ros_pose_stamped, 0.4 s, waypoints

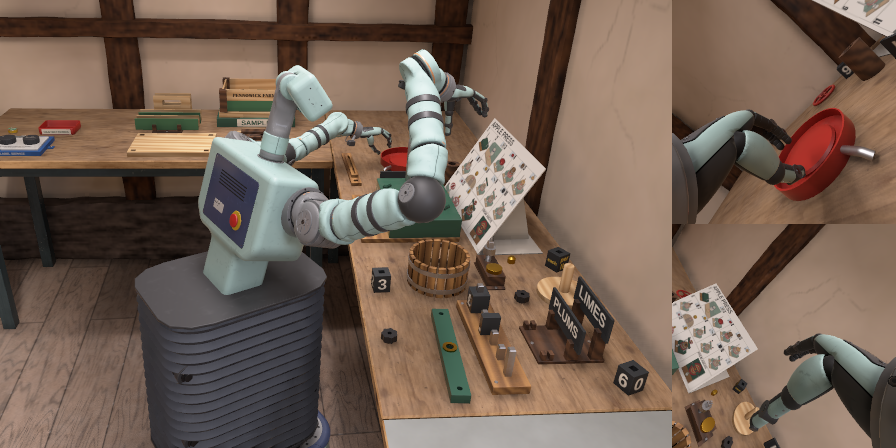R 440 -321 1223, 34 -3 -94, 94 -8 34, 81, tips 13 -10 103, 18 89 104, 3 90 105. L 802 400 849, 50 -16 -85, -80 27 -53, 33, tips 13 -16 105, 18 -61 106, 3 -63 105. Base. Camera -613 -1301 1689, 51 72 -47, 82 -57 3
right_pose: {position: {x: 0.4396, y: -0.3209, z: 1.2233}, orientation: {x: 0.727, y: 0.665, z: 0.116, w: 0.129}}
right_gripper: {position: 0.0806}
right_thumb: {thumb_x: 0.0126, thumb_y: -0.0103, thumb_z: 0.1033}
right_index: {index_x: 0.0178, index_y: 0.0890, index_z: 0.1043}
right_middle: {middle_x: 0.0034, middle_y: 0.0896, middle_z: 0.1053}
left_pose: {position: {x: 0.8016, y: 0.3998, z: 0.8486}, orientation: {x: -0.561, y: 0.780, z: -0.222, w: 0.163}}
left_gripper: {position: 0.0334}
left_thumb: {thumb_x: 0.0129, thumb_y: -0.0160, thumb_z: 0.1048}
left_index: {index_x: 0.0181, index_y: -0.0612, index_z: 0.1057}
left_middle: {middle_x: 0.0032, middle_y: -0.0627, middle_z: 0.1051}
base: {forward: 0.0000, left: 0.0000, turn_left: 0.000}

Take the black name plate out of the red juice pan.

right_pose: {position: {x: 0.4394, y: -0.3210, z: 1.2235}, orientation: {x: 0.726, y: 0.665, z: 0.116, w: 0.130}}
left_pose: {position: {x: 0.8019, y: 0.3995, z: 0.8391}, orientation: {x: -0.562, y: 0.780, z: -0.224, w: 0.162}}
left_gripper: {position: 0.0288}
left_thumb: {thumb_x: 0.0129, thumb_y: -0.0180, thumb_z: 0.1048}
left_index: {index_x: 0.0174, index_y: -0.0604, index_z: 0.1052}
left_middle: {middle_x: 0.0032, middle_y: -0.0590, middle_z: 0.1051}
